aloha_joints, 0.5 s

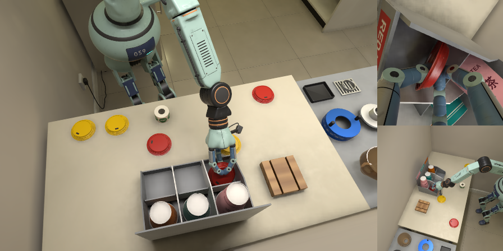R joints 0 52 78 90 -17 -72, 744 -79 80, 65 -29 -70, 63 -30 71, 3, tips 0 -16 146, 5 2 146, -7 3 146. Torso joints 280. Base. Camera 876 -314 823, -39 28 -88, 58 82 0
[0.007, 0.905, 1.354, 1.572, -0.294, -1.259, 0.02, 0.000, -0.016, 0.146, 0.005, 0.002, 0.146, -0.007, 0.003, 0.146, 0.280, 0.000, 0.000, 0.000]

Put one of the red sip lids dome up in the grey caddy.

[0.008, 0.909, 1.351, 1.563, -0.292, -1.251, 0.23, 0.000, -0.029, 0.146, 0.020, 0.011, 0.147, -0.020, 0.011, 0.146, 0.280, 0.000, 0.000, 0.000]
